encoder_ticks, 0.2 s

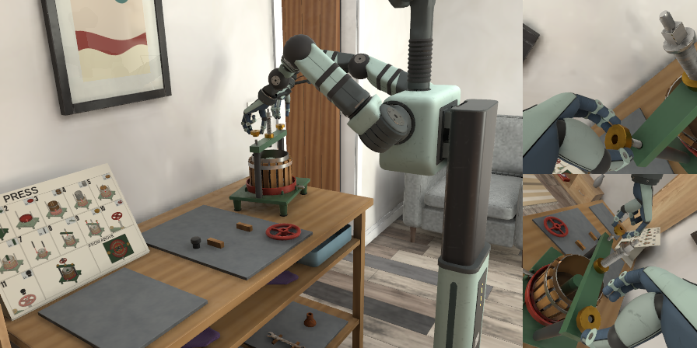R joints 117 9 46 34 43 -80 -117, 615 -122 314, -2 2 -100, 5 100 2, 48, tips 12 9 105, 20 69 105, 6 70 105, -8 34 56. L joints 136 14 56 92 66 -6 -3, 569 110 303, 0 0 -100, -97 -23 0, 29, tips 12 -18 104, 20 -58 105, 5 -60 105, -8 -36 47. Torso joints 821. Base. Camera -401 1368 643, 58 -76 -30, -80 -59 -5
3379,2155,2569,2434,2539,1143,720,48,12,9,105,20,69,105,6,70,105,-8,34,56,3599,2208,2683,3100,2796,1975,2017,29,12,-18,104,20,-58,105,5,-60,105,-8,-36,47,821,0,0,2048

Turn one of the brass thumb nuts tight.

3373,2133,2549,2411,2516,1134,728,48,12,9,105,20,69,105,6,69,105,-8,34,56,3600,2207,2684,3100,2797,1974,2018,14,12,-30,101,19,-52,103,5,-55,104,-8,-36,47,821,0,0,2048
